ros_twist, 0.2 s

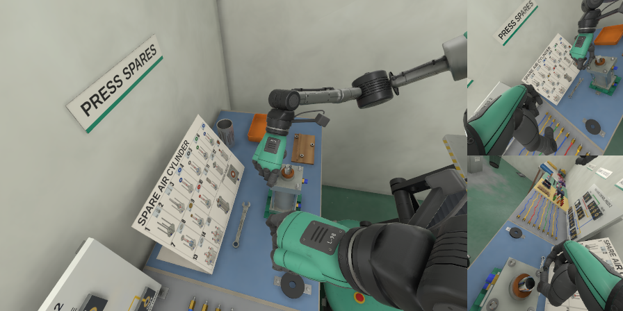R 511 74 203, -2 1 -100, 18 98 0, 2, tips 18 34 106, 18 58 107, 7 45 63, -11 43 56, -22 41 51. L 439 323 362, 1 0 -100, -91 42 -1, 32, tips 16 -15 108, 16 -79 108, 6 -43 74, -10 -40 66, -21 -39 59. Base. Camera 475 452 729, 25 -63 -74, -96 -26 -10

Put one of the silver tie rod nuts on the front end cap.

right_twist: {linear: {x: 0.002, y: -0.016, z: -0.027}, angular: {x: -0.01, y: -0.02, z: 0.02}}
right_gripper: {position: 0.000}
right_thumb: {thumb_x: 0.000, thumb_y: 0.000, thumb_z: 0.000}
right_index: {index_x: 0.000, index_y: 0.000, index_z: 0.000}
right_middle: {middle_x: 0.000, middle_y: 0.000, middle_z: 0.000}
right_ring: {ring_x: 0.000, ring_y: 0.000, ring_z: 0.000}
right_little: {little_x: 0.000, little_y: 0.000, little_z: 0.000}
left_twist: {linear: {x: 0.000, y: 0.000, z: 0.000}, angular: {x: 0.00, y: 0.00, z: 0.00}}
left_gripper: {position: 0.032}
left_thumb: {thumb_x: 0.000, thumb_y: 0.000, thumb_z: 0.000}
left_index: {index_x: 0.000, index_y: 0.000, index_z: 0.000}
left_middle: {middle_x: 0.000, middle_y: 0.000, middle_z: 0.000}
left_ring: {ring_x: 0.000, ring_y: 0.000, ring_z: 0.000}
left_little: {little_x: 0.000, little_y: 0.000, little_z: 0.000}
cmd_vel: {linear: {x: 0.000, y: 0.000}, angular: {z: 0.00}}
